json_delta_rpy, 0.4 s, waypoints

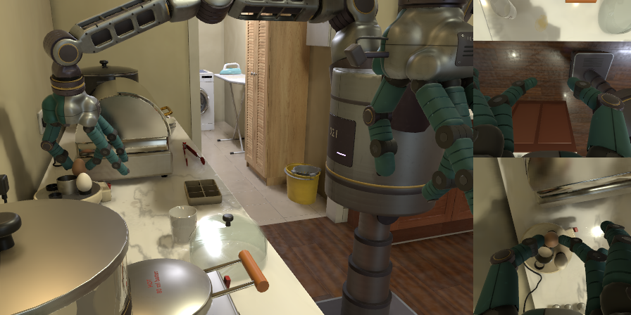R 933 -185 1029, 1 -28 -96, -99 16 -6, 32, tips 0 -33 232, 37 125 232, 0 27 234, -37 135 229. L 398 574 1200, 0 0 -100, 0 -100 0, 75, tips 0 53 232, 37 -164 206, 0 -50 235, -37 -164 206. Camera 812 1043 1400, -28 -91 -30, -96 29 0

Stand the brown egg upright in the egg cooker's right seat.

{"right": {"position": {"x": 1.4, "y": -1.1, "z": -19.4}, "rotation": {"roll": -0.2, "pitch": -0.3, "yaw": 0.1}, "grip": 0.08, "thumb": {"thumb_x": 0.0, "thumb_y": 9.7, "thumb_z": -2.8}, "index": {"index_x": 0.0, "index_y": -0.3, "index_z": 0.1}, "middle": {"middle_x": 0.0, "middle_y": -14.2, "middle_z": -4.4}, "ring": {"ring_x": 0.0, "ring_y": 7.5, "ring_z": -5.0}}, "left": {"position": {"x": 0.0, "y": -0.1, "z": 0.0}, "thumb": {"thumb_x": 0.0, "thumb_y": -0.4, "thumb_z": 0.6}, "index": {"index_x": 0.0, "index_y": -0.6, "index_z": -0.1}, "middle": {"middle_x": 0.0, "middle_y": 0.0, "middle_z": -0.2}, "ring": {"ring_x": 0.0, "ring_y": -0.6, "ring_z": 0.0}}}
